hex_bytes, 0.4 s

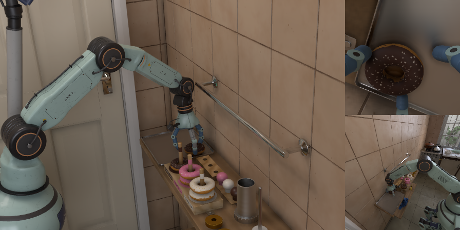R 14 877 1672, 9 99 -6, -25 8 97, 86, tips 0 -52 147, 44 25 147, -44 25 147. Base. Camera 903, -3 40 91, 100 7 0

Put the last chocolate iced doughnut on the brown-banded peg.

87C87480E7928827FF6598008147FA80B7FF80080080A7FE800800800
